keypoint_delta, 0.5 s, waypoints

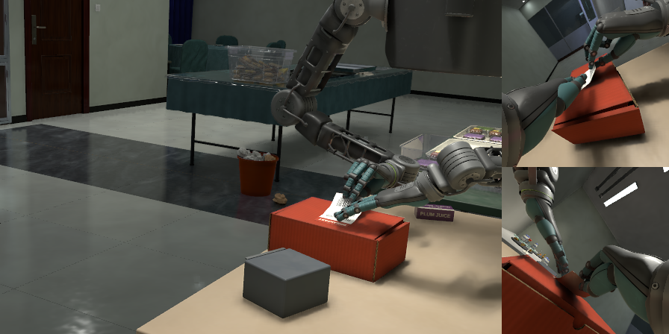R 247 380 1396, -65 56 -51, -33 -82 -48, 0, tips 16 43 124, 26 51 125, 8 52 125, -10 43 56. L 310 432 1293, -11 99 13, 94 15 -32, 30, tips 55 -104 74, 27 -144 97, 4 -154 102, -17 -145 98. Base. Camera 1312, 1 23 97, 100 -6 0

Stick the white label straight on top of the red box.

R498502497t501506498i498497499m499496498r500499500 L501525501495499501503500498i500501501m500501501r500500499 B500500500
